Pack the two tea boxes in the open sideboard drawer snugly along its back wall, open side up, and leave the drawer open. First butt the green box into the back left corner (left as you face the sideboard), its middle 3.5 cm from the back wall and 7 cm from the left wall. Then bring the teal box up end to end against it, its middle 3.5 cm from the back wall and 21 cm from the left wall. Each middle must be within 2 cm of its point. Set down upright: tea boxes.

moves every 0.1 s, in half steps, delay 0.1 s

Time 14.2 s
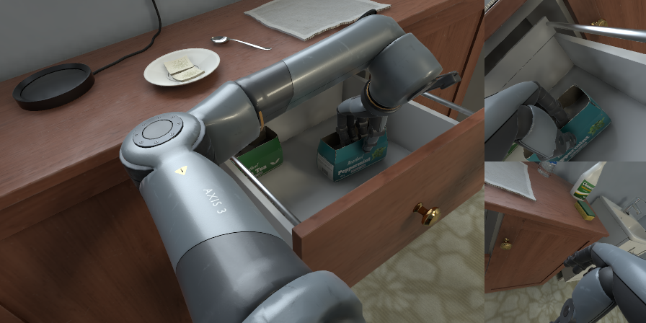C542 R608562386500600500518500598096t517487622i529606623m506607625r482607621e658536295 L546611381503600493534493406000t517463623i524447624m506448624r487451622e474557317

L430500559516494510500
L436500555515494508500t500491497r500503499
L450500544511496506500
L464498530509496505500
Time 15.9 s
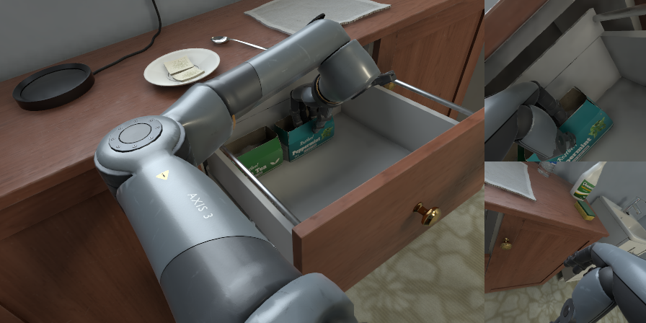C542 R608562386500600500518500598096t517487622i529606623m506607625r482607621e658536295 L526612399495600508539510408000t517463623i524446625m506448624r487452622e469555314

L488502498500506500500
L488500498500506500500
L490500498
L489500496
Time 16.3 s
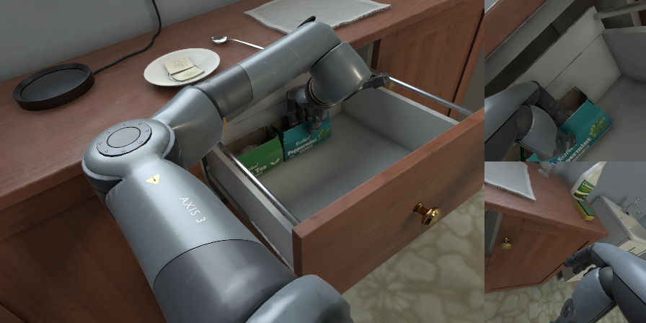C542 R608562386500600500518500598096t517487622i529606623m506607625r482607621e658536295 L524612399495600508534510407000t517463623i524446625m506448624r487452622e467555312

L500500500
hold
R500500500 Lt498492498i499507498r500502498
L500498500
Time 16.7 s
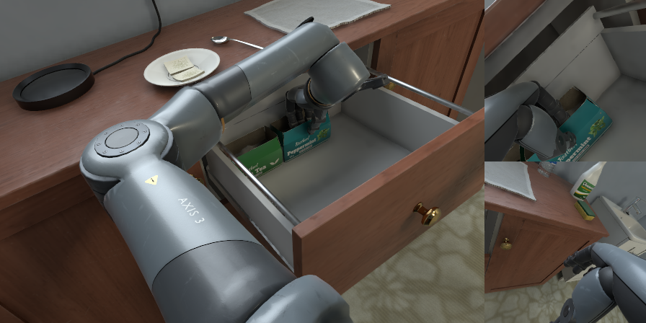C542 R608562386500600500518500598096t517487622i529606623m506607625r482607621e658536295 L524612398495600508534509406000t518462623i524446625m506448624r487452621e467555312

hold
R500498498
Li500506498r500501499
L498498498500498500500t500497499i500503499m500501500r500501500
R500500500 Lt500501500i500499500m500499500r500499500
L498496500500496502500i500499500
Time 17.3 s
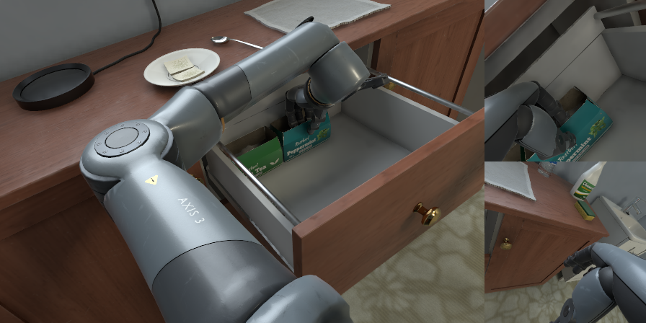C542 R608562386500600500518500598096t517487622i529606623m506607625r482607621e658536295 L524612398495600508535509407000t517463623i524446625m506448624r487452621e467555312

L498496500500492502500t500502500i500498500m500498500r500498500
L500498502500488500500t500502500i500498500m500497500r500498500
L500498502500486500500t500504500i500496500m500495500r500496500
L498488502502488500500t500509500i501490500m500489501r499490500
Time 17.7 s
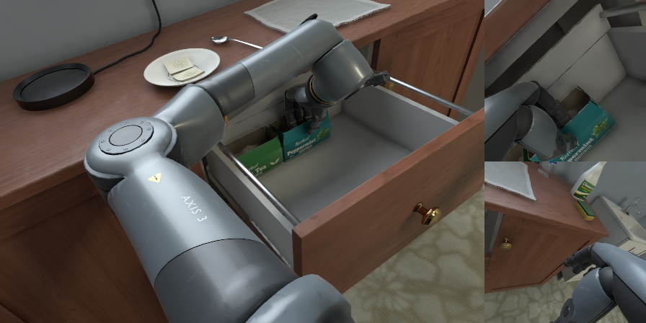C542 R608562386500600500518500598096t517487622i529606623m506607625r482607621e658536295 L524611399494599508541510409005t517466624i524444625m506446624r487450621e469555314

L497476505506494501500t500507500
L502470498506498501500t500504500r499491500
L508474489504498501500t500498500i500500499m500499500r499494500
L515478477t500502500i500496500m500495500r499491500
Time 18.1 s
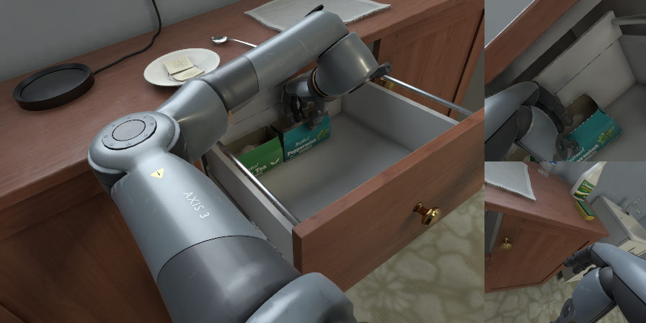C542 R608562386500600500518500598096t517487622i529606623m506607625r482607621e658536295 L524606399493599511545513412021t517473624i525435625m506436625r486439621e469553314

L521480468500500500500t500508500i501491500m500490500r499489500
L524478462498500498500t500515500i501485500m500485500r499488500
L524474462496502499500t500518500i502483500m500483500r499486501
L525458464491502497500t500519500i502482500m500482500r499484501
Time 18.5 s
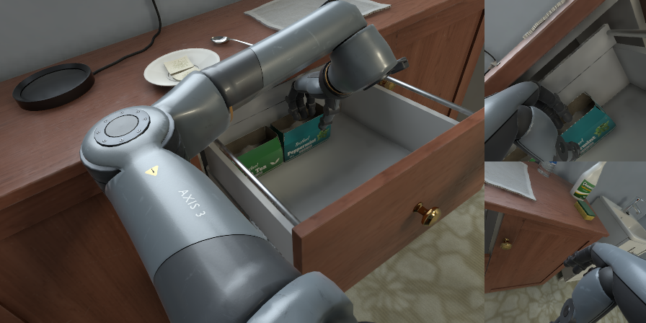C542 R608562386500600500518500598096t517487622i529606623m506607625r482607621e658536295 L528602393493599511546513412036t517479624i526427625m506427625r485428621e468551313

L525442464489500496500t500518500i502482500m500482500r498482501
L528428459489500496500t500518499i502483499m500482499r498482499
L529420455487502496500t500517498i501487499m500483499r498480499
L524430462489502496500t500511498i501492499
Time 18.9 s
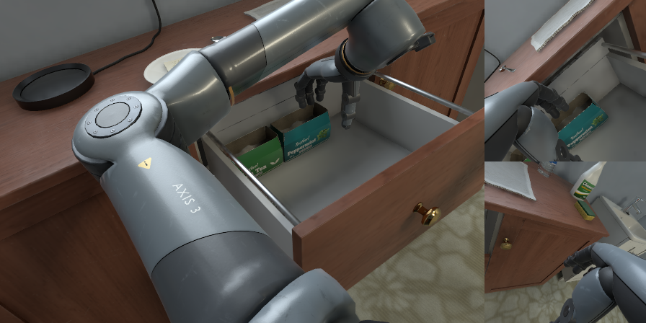C542 R608562386500600500518500598096t517487622i529606623m506607625r482607621e658536295 L533590384496600505545506411081t517502624i528404625m506404625r483407622e468547313

L518446473491500495500i501495499
L510470484m500498500
hold
hold
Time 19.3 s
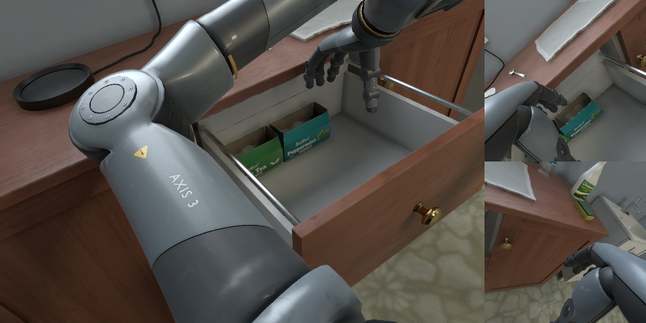C542 R608562386500600500518500598096t517487622i529606623m506607625r482607621e658536295 L537578377499600499545500411096t517513622i529394624m506393624r482393621e470543314

L500500500
hold
hold
hold
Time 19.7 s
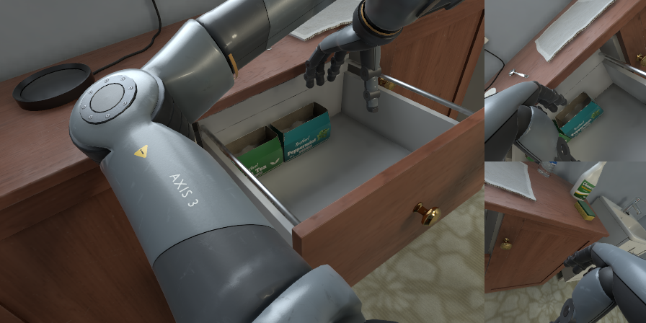C542 R608562386500600500518500598096t517487622i529606623m506607625r482607621e658536295 L537578377499600499545499411096t517513622i529394624m506393624r482393621e470543314

hold
hold
hold
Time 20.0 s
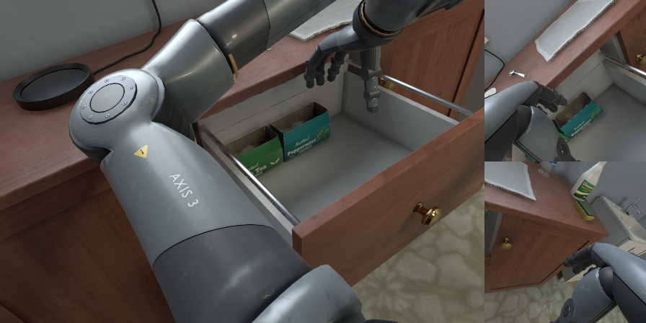C542 R608562386500600500518500598096t517487622i529606623m506607625r482607621e658536295 L537578377499600499545499411096t517513622i529394624m506393624r482393621e470543314

hold
hold
hold
hold
hold
hold
hold
hold
hold
L500500500
done
